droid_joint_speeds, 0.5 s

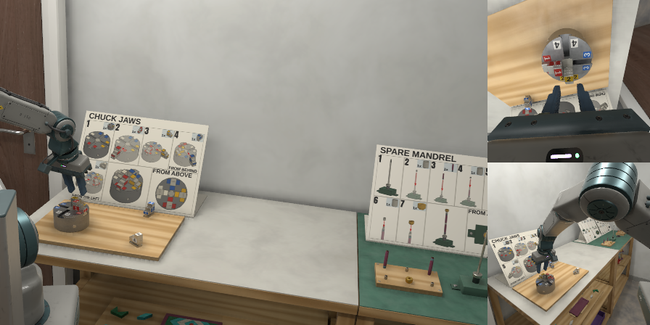R joints -37 54 -64 100 63 44 -20, 646 -88 119, 30 -17 -94, 52 86 1, 30. Torso joints 549. Camera -964 -232 799, 92 -20 -34, -18 -98 7

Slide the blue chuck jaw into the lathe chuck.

[0.36, 0.00, -0.01, -0.27, -0.08, 0.19, -0.08, 0.73, 0.001]
